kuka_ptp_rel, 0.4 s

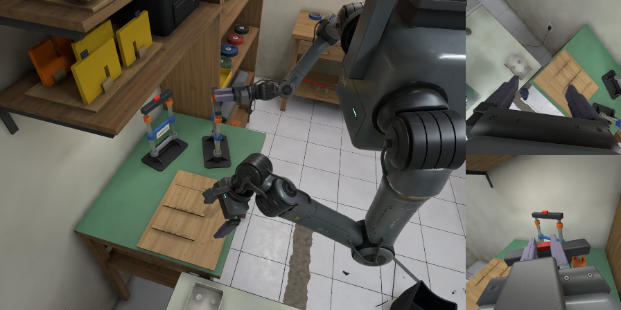R joints -14 66 -46 101 49 7 58, 453 -403 337, 98 19 -7, 19 -98 -1, 29. L joints -10 3 -5 133 -26 -98 -126, 408 201 372, 42 5 -90, 36 -93 11, 94. Torso joints 696. Base. Camera 370 645 1088, 0 -69 -73, -100 -5 5

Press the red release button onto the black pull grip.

R: PTP_REL {A1 -0.28, A2 1.18, A3 0.42, A4 1.34, A5 0.04, A6 -0.83, A7 0.19}
R: GRIP(0.0)
L: PTP_REL {A1 0.07, A2 0.08, A3 -0.08, A4 -0.13, A5 -0.02, A6 0.10, A7 0.14}
